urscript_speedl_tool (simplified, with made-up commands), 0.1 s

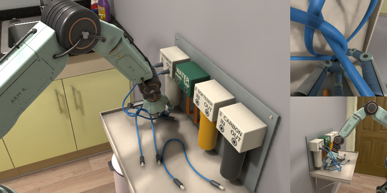R 45 708 881, 18 89 41, 35 -45 82, 37, tips 0 28 102, 21 12 146, -23 12 149. Camera 1564, -1 58 82, 100 2 0

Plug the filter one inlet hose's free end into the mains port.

speedl(in_tool([0.000, 0.000, 0.000, 0.00, 0.00, 0.00]), a=5)
rq_move(191)
set_thumb([0.000, 0.000, 0.000])
set_index([0.000, 0.000, 0.000])
set_middle([0.000, 0.000, 0.000])
